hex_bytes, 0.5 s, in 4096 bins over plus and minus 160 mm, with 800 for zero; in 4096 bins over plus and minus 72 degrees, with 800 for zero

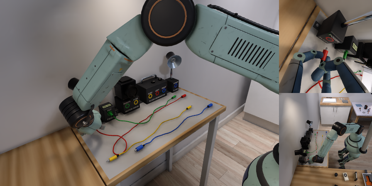R -218 445 578, -8 74 67, 77 -38 51, 14, tips 0 -15 139, -18 -11 95, -5 9 145. Base. Camera 494, -3 46 89, 100 6 0

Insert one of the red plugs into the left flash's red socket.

8907E485580B80D808FFE800800800800800800800800800800800800
